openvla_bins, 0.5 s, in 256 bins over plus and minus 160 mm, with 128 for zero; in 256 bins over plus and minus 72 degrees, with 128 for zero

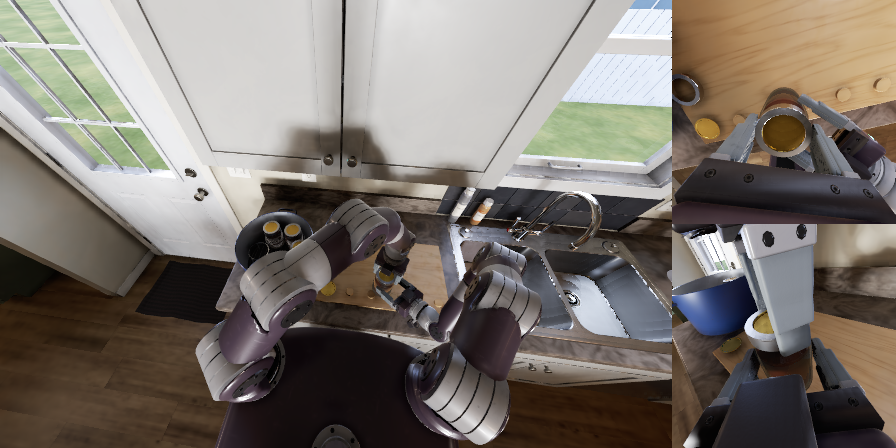R 191 222 832, -59 -44 68, 79 -48 38, 75. L 182 181 804, 0 62 78, 84 43 -34, 70. Base. Camera 904, 0 -62 -78

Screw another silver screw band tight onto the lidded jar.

128 128 128 128 128 128 136 128 128 128 128 128 128 231 128 128 128
